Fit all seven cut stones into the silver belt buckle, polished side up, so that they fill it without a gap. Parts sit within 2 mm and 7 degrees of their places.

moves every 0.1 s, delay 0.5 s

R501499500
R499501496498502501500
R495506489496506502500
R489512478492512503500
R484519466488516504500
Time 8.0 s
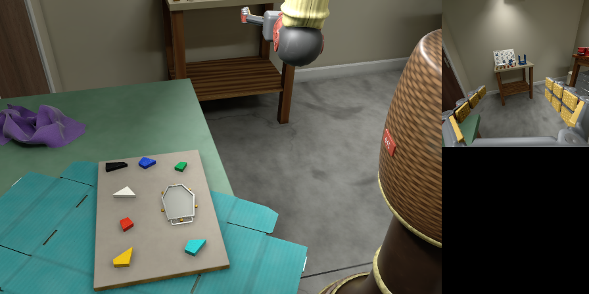C538 R535587487499516599600503500132e553472417

R479523456485517506500
R476526450482517507500
R473526448480517508500
R471525448479515509500
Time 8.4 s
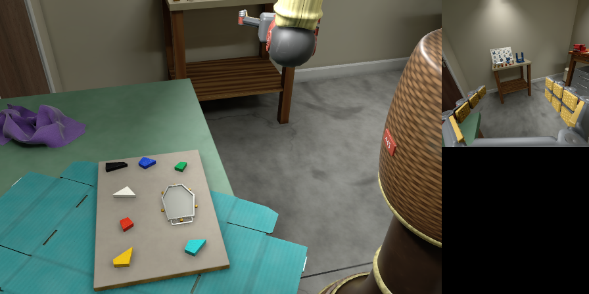C538 R533589483505520598600505494132e552473415

R470524448480513510500
R469522447480512511500
R467520447480511511500
R465518447480510512500
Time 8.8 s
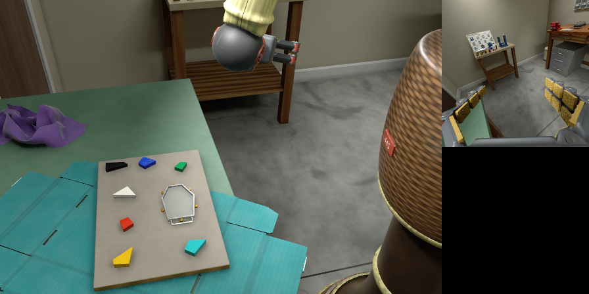C538 R523599464526542587594510467132e547474407

R465517447480509512500
R464514447481508513500
R463511447481508513500
R462509446481507513500
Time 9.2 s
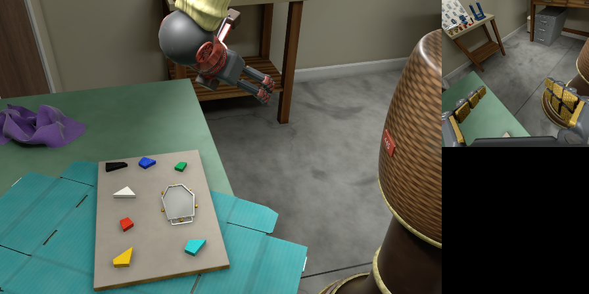C538 R509610440533568566584511447132e544475402

R461507447481507513500
R461505447481507514500
R463502452483506514500
R468500459486505512500
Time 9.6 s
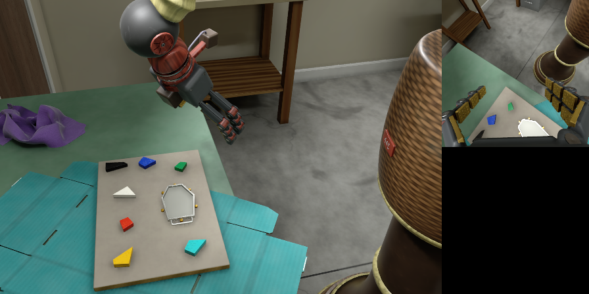C538 R493618417526587541574509434132e542476399

R476499469489503509500
R484498480492502506500
R493498490495501504500
hold
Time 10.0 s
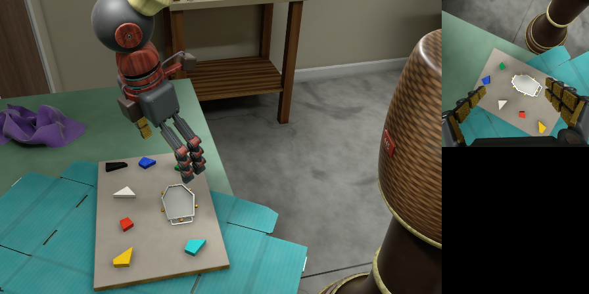C538 R476621394511598515565504424132e541477396

hold
hold
hold
hold
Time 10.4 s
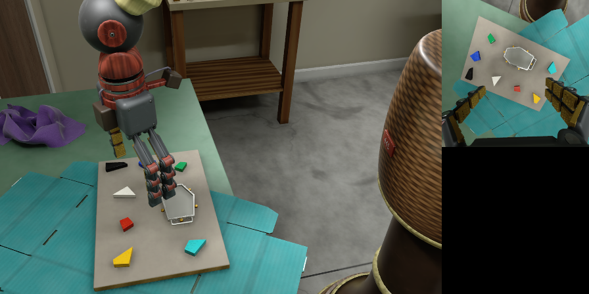C538 R466621381501600502561501421132e540478394

hold
R502497502
hold
hold
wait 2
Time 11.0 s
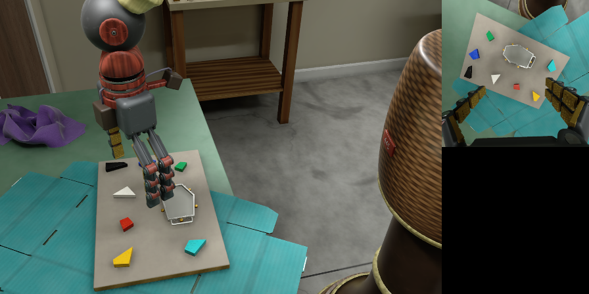C538 R466621381500600501561501421132e540478394

R499504492499491500460
R497511481499481500460
R494516468500469500460
R491516458500459500500
R491517457500458501460
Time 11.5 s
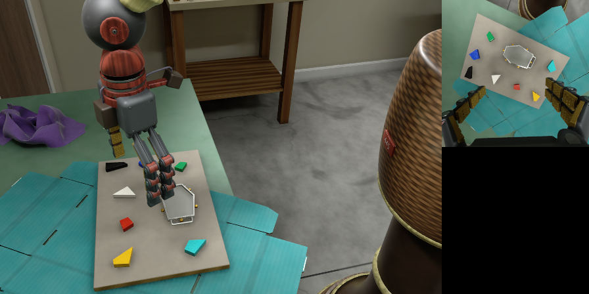C538 R466621381500600501561501421132e541477395

R493516462499463501460
R496512474499473501460
R498506486499484501460
R500501495499493501460
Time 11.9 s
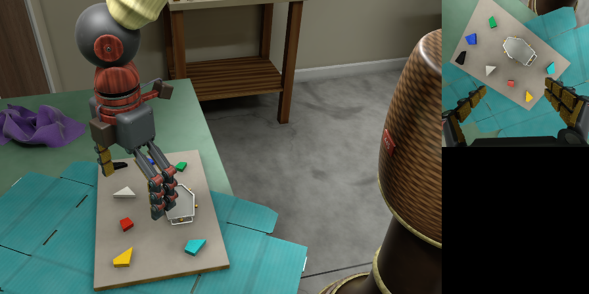C538 R464626373500600500581500441128e538482390

R501499500499499501460
R501498501500500500465
R501498501500500500500
hold
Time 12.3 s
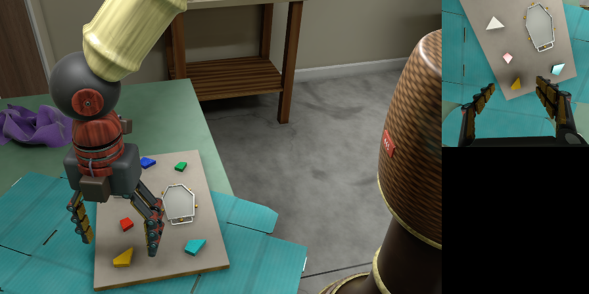C538 R461633357500600500600500491094e535492381

hold
hold
hold
hold
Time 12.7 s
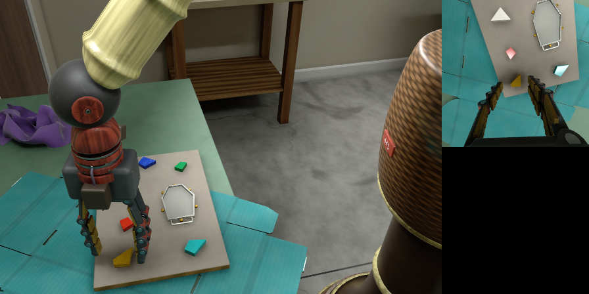C538 R460634355500600500600500498057e535493380

R502503501
R502507501
R502508501
R501506500499500500500
R502503501
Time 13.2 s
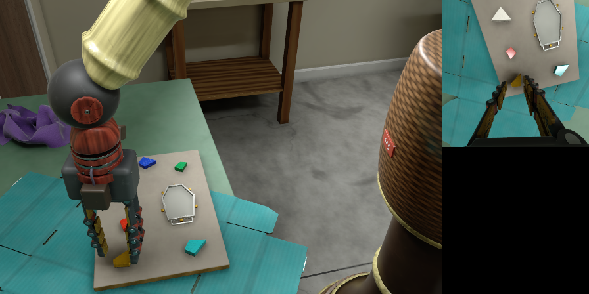C538 R460634355500600500600500498040e535493380

R502500501
R501498501
hold
R501498501500500500484
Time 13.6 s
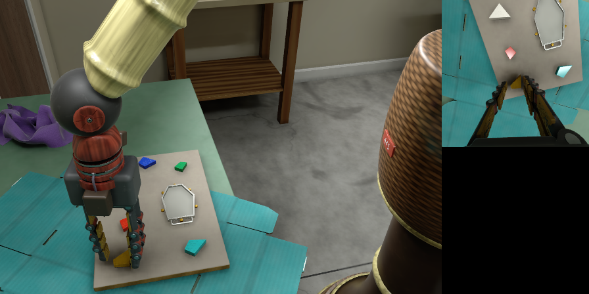C538 R460638355500600500600500498041e534495380

hold
hold
R501498501
hold
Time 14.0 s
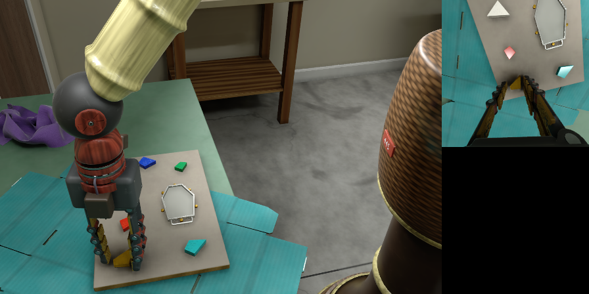C538 R461639355500600499600500498041e534496380

hold
hold
hold
R501492501
R502486503500502500500
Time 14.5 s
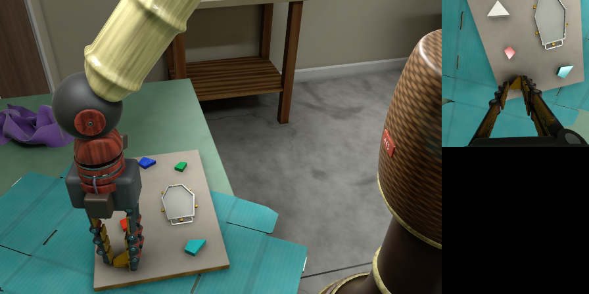C538 R461639355500600499600500498028e534496380

R505486509500509500500
R511490518500519500500
R516491530500532500500
R521490539500543500500
R524492543500548499500
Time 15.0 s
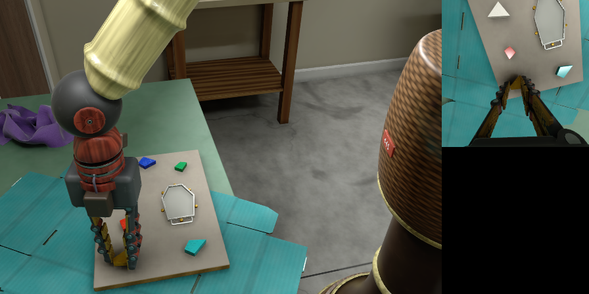C538 R460637355500600499600500497027e534496380

R524494543500548499500
R523500543500548499500
R522505542500548499500
R521507539500545499500
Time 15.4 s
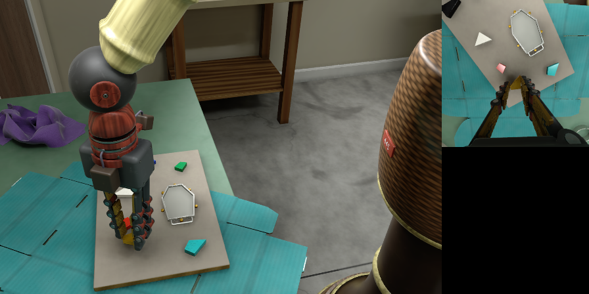C538 R466633365500600499592500462027e536489384

R519506534500539499500
R514504525501528500500
R509503515501516500500
R505501506500507500500
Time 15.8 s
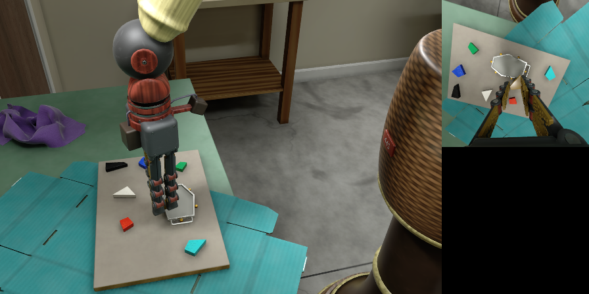C538 R475632383500600499543499410027e540481394

R502500502
R500499501501500500500
hold
R501498501
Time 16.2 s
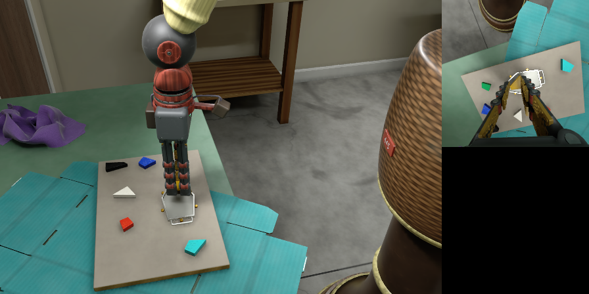C538 R482635396500600499494499400027e541479402

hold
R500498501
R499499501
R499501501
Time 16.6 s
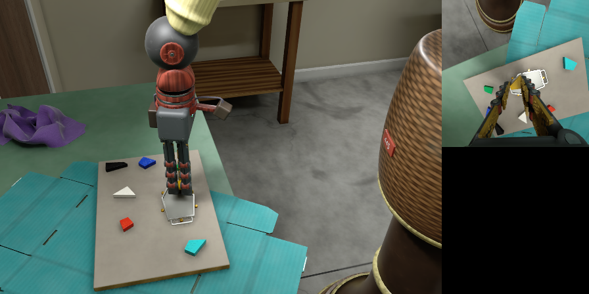C538 R483636397500600500490500401027e541479403

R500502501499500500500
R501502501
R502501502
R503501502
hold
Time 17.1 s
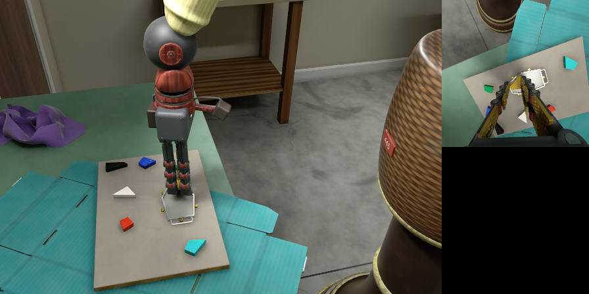C538 R482636397500600500490500400027e541479403

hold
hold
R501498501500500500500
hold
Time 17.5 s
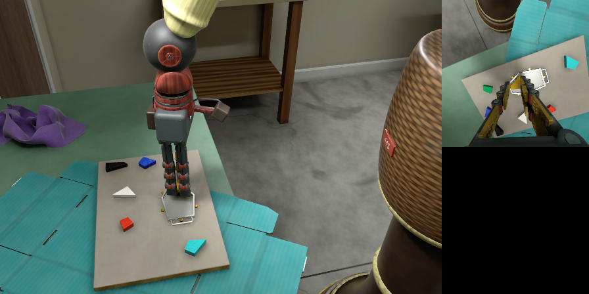C538 R482637397500600499490499400025e541480403

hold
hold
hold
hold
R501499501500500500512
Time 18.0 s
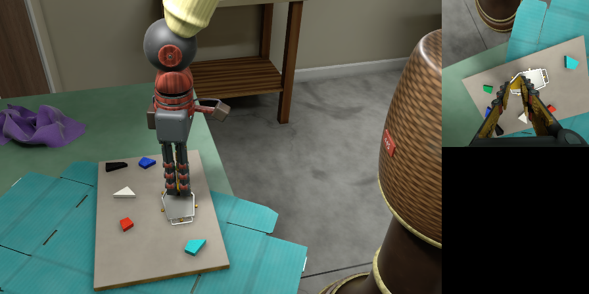C538 R482637397500600499490499400024e541480403

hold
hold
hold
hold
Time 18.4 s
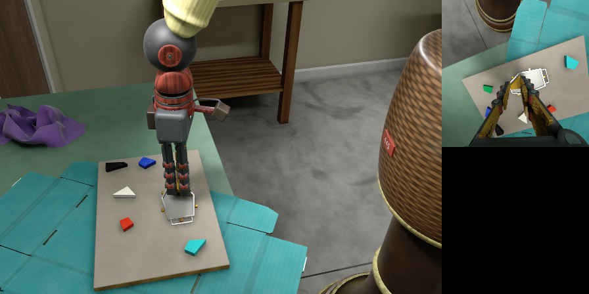C538 R482637397500600499490499400025e541480403

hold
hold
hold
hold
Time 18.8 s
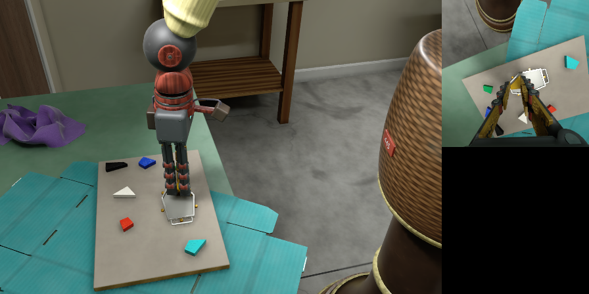C538 R482637397500600499490499400026e541480403

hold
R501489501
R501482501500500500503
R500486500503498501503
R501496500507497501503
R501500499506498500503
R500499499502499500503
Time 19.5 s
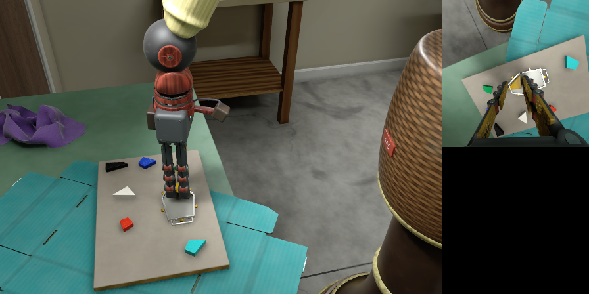C538 R482637397500600499490499400036e541480403

hold
hold
R502498502
hold
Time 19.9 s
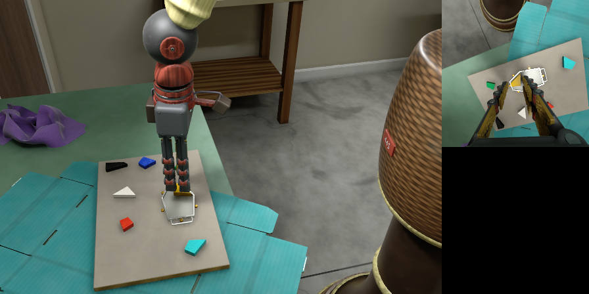C538 R482633397499600504492504400036e542477401

hold
hold
hold
hold
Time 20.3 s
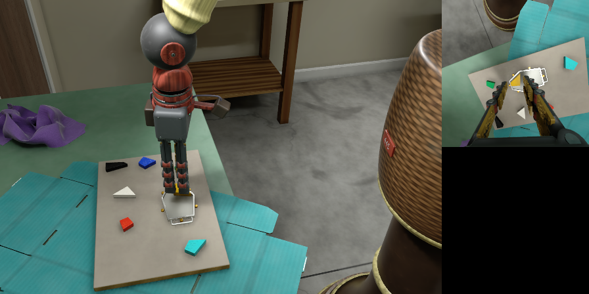C538 R481633397499600506493506400039e542478400

hold
R501499501501500500500
R501502500502501500500
R501504500503501501500
R501505500503501501500
R502504501502500501500
R502504501
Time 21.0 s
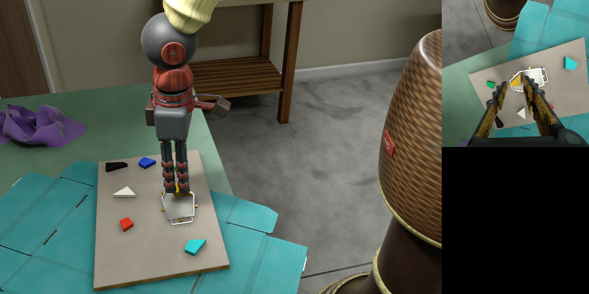C538 R482633397499600506493506400040e542478400

R501503502
R501503502
R501502501
hold
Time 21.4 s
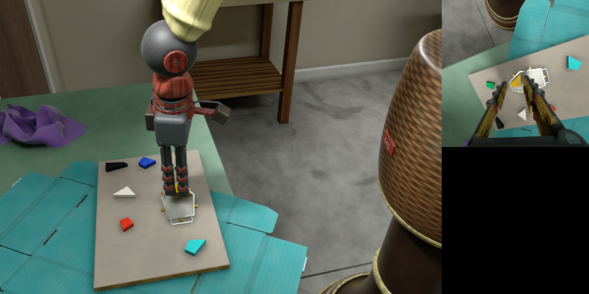C538 R481635396498600510492509401040e542479398

R501499501
hold
hold
R501498501500500500485
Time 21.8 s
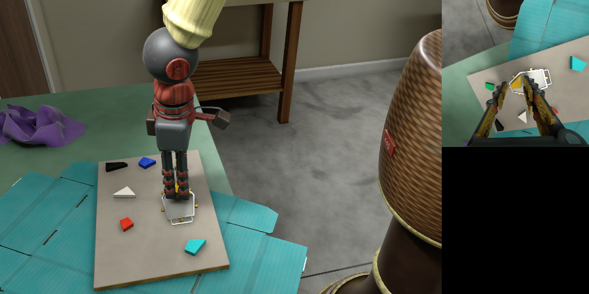C538 R482638397498599510492510401040e541481398

hold
hold
hold
hold
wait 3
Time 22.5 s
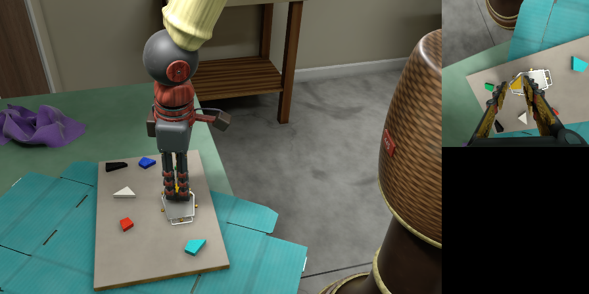C538 R482638397498599510492510401040e541481398

R501500502500500500513
hold
hold
hold
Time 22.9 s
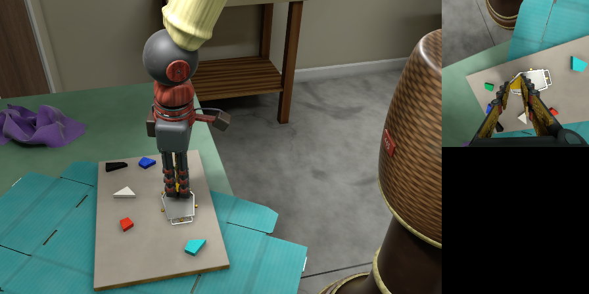C538 R482638396498599510492510401025e541481398

hold
hold
hold
R502497501496501499500
R502497502489501498500
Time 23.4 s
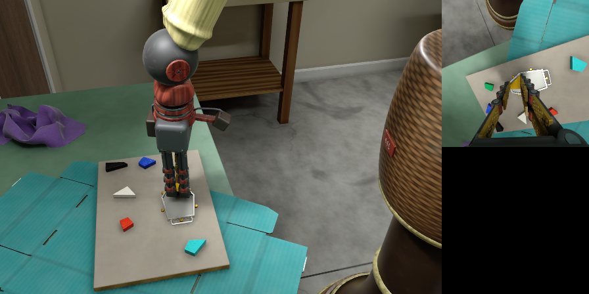C538 R481638397498599510492510401026e541481398

R501497503489501499500
hold
R501498500499500500500
hold
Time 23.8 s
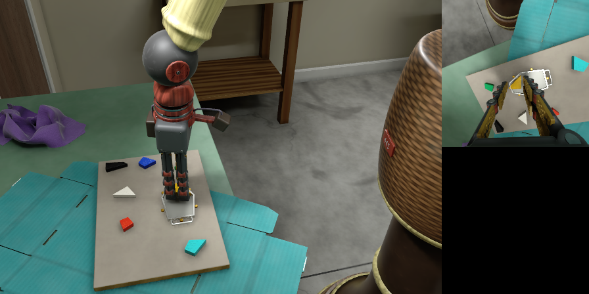C538 R481638397498599511492510401038e541481398

hold
hold
R501499503
R500500503500500500486
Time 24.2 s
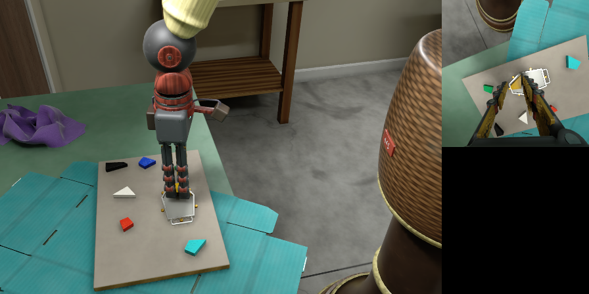C538 R482638398500600499491499400038e540481403

hold
hold
hold
hold
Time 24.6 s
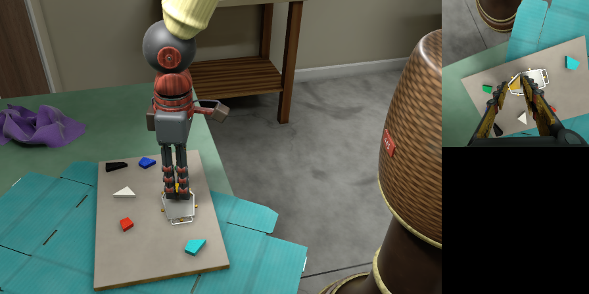C538 R482638397500600499491499400038e540481403

hold
hold
hold
R502498501
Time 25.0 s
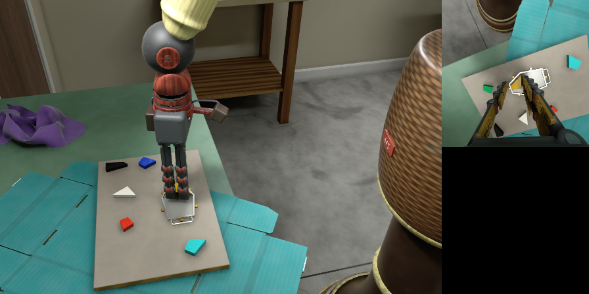C538 R481638397500600499491499400036e540481403

hold
R503498501
R503498501500501500500
hold
R502498501
hold
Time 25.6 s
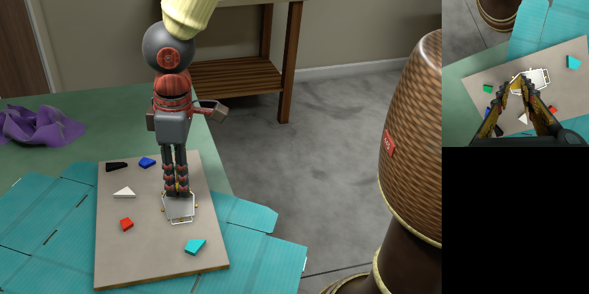C538 R481638397500600499491499400027e540481403

hold
R501498501499500500510
R501498501499500500507
hold
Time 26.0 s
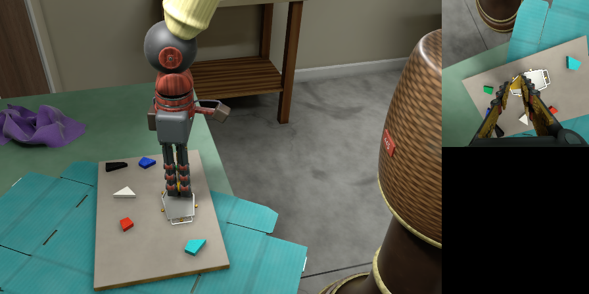C538 R482638397500600499490499400027e540481403

hold
hold
hold
hold
hold
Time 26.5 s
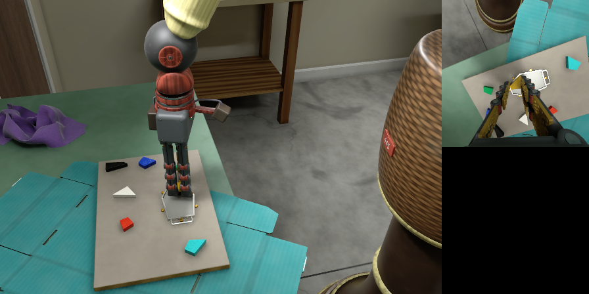C538 R482638397500600499490499400027e540481403

R501492501
R502487500500499500500
R503488493500492501500
R506493483500484501503
R509492471500472500500
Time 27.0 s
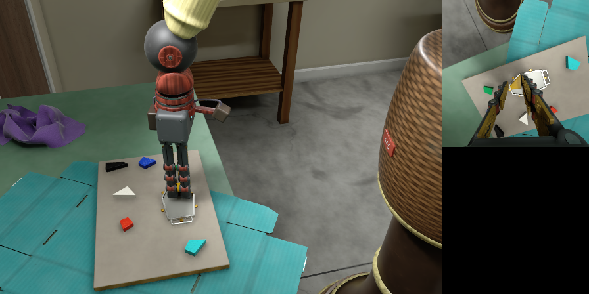C538 R482638397500600499490499400034e540481403

R511489462500463500500
R512491458500459500500
R513497458500459500500
R512501462500462500500
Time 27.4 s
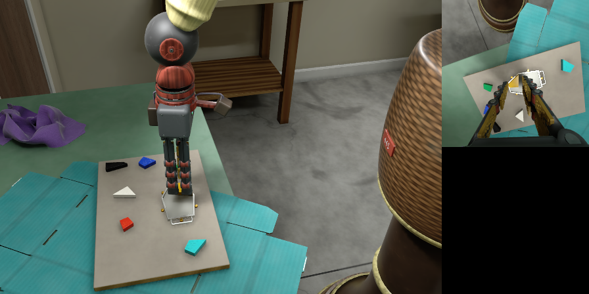C538 R483634395500600499498499400034e542478403

R510503467500467501500
R507503477499477500500
R505502487499486500500
R502500495499494500500
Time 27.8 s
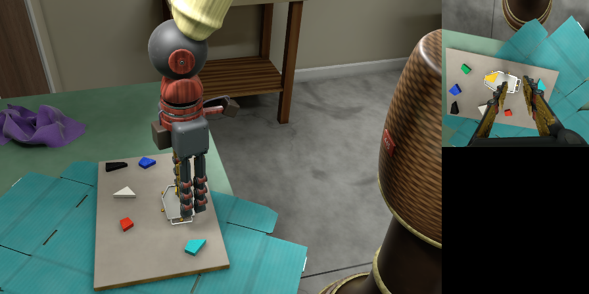C538 R487632378500600499551499414037e545475394

hold
hold
hold
R502503501
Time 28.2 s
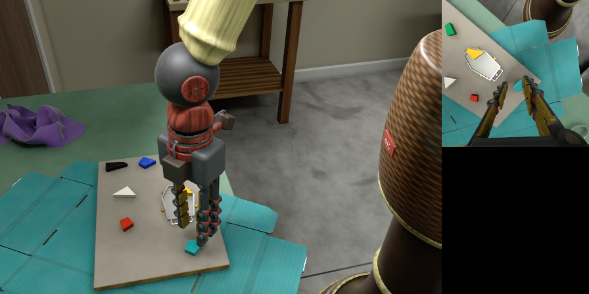C538 R491634365500600500582500443037e547477385

R502508501
R502509501
R502506501
R502503502500499500500
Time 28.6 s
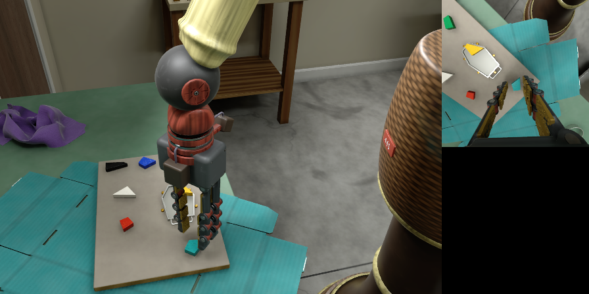C538 R491634365500600499584499446037e547477384

R502501501
R501499501
hold
R501498501500500500484
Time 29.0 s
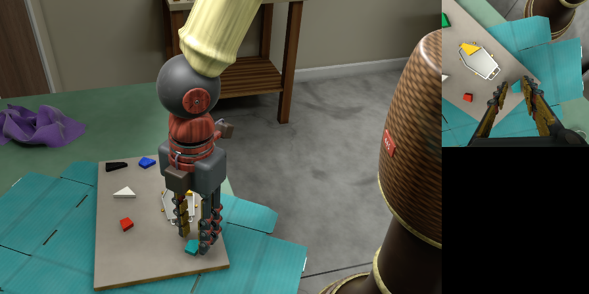C538 R491637365500600499584499445037e546479383

R501498501
hold
hold
hold
hold
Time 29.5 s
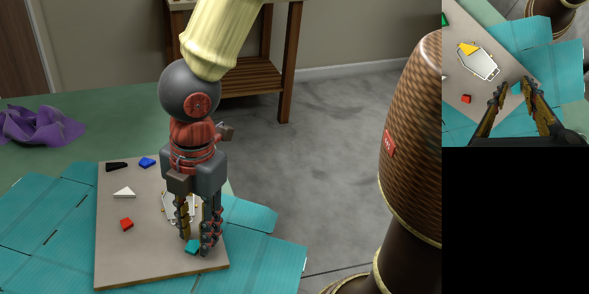C538 R491638365500600499584499446037e545480383

hold
hold
R501498501500500501496
hold
hold
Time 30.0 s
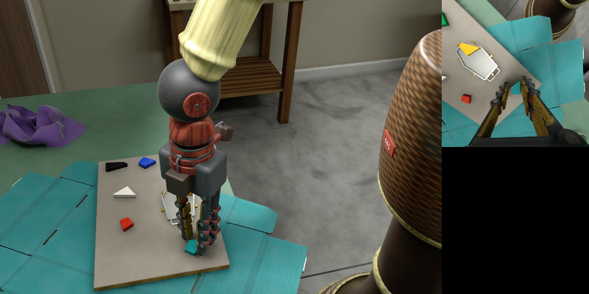C538 R491638365501600499584499446024e545480383

hold
hold
hold
hold
R501492501
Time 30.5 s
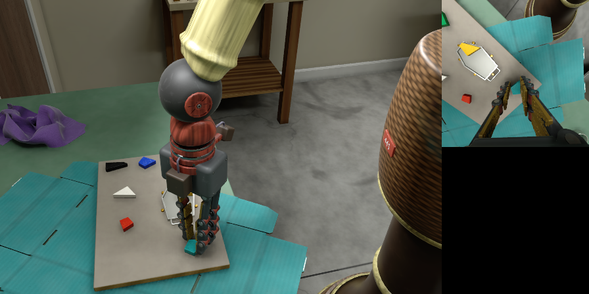C538 R491638365500600499584500446024e545480383

R501486501499502500500
R500486504499510500500
R500491507500519499500
R498494510500532499500
R497496513500543499500
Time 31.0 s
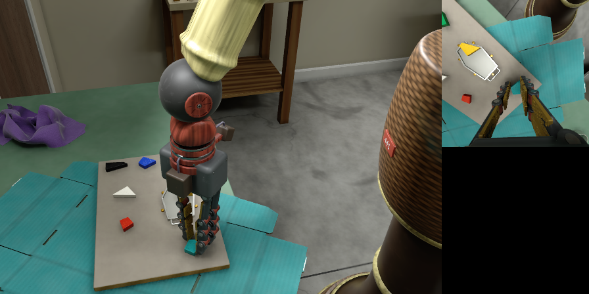C538 R491638365500600499584500446024e545480383

R497496514500548500500
R497495514500549500500
R497495515500549500500
R497496515500549499500
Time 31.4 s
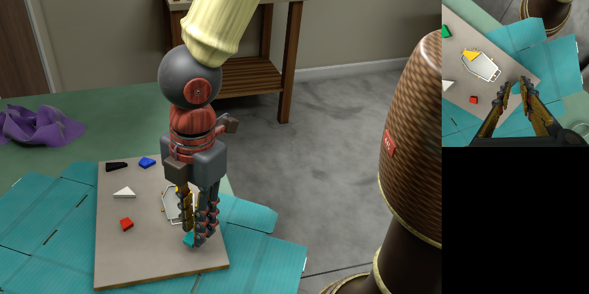C538 R491634366500600499575499434024e547477385

R497498514500549499500
R497500514500549500500
R497501514500548500500
R497501515500548500500
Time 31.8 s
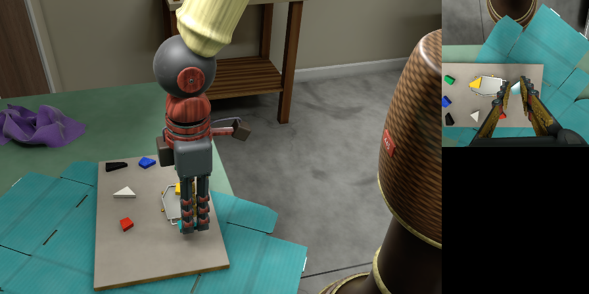C538 R489633371500600499517499401024e546476388

R497501515500549500500
R497501514500549500500
R497500513500545500500
R498500512500539500500
